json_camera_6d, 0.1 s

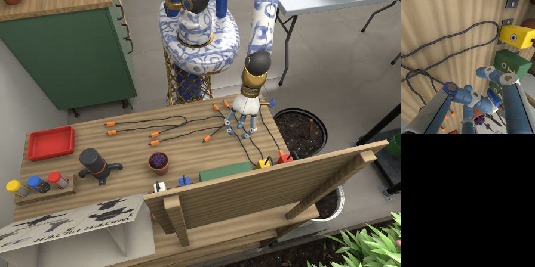R 135 -8 871, -13 79 59, -33 53 -78, 36, tips 0 29 102, 21 12 146, -21 12 147. Base. Camera 818, 0 -52 -85
{"arm": {"position": [0.135, -0.008, 0.871], "rotation": [0.934, 0.299, -0.196, -0.334, 0.529, -0.780], "gripper": 0.036, "thumb": [0.000, 0.029, 0.102], "index": [0.021, 0.012, 0.146], "middle": [-0.021, 0.012, 0.147]}, "base": [0.000, 0.000, 0.000]}

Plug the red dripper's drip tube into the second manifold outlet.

{"arm": {"position": [0.078, -0.018, 0.884], "rotation": [0.813, 0.498, -0.303, -0.523, 0.396, -0.754], "gripper": 0.036, "thumb": [0.000, 0.029, 0.102], "index": [0.021, 0.012, 0.146], "middle": [-0.021, 0.013, 0.147]}, "base": [0.000, 0.000, 0.000]}
